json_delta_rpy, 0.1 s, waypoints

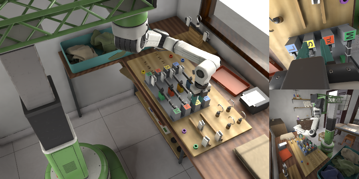R 641 -147 134, -1 0 -100, -100 6 1, 32. Base. Camera -27 -802 1223, 28 60 -75, 90 -44 -2

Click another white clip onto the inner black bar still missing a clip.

{"arm": {"position": {"x": -13.1, "y": -48.0, "z": -13.4}, "rotation": {"roll": 0.0, "pitch": 0.0, "yaw": -2.5}, "grip": 0.37}, "base": {"forward": 0.3, "left": -0.5, "turn_left": 0.0}}
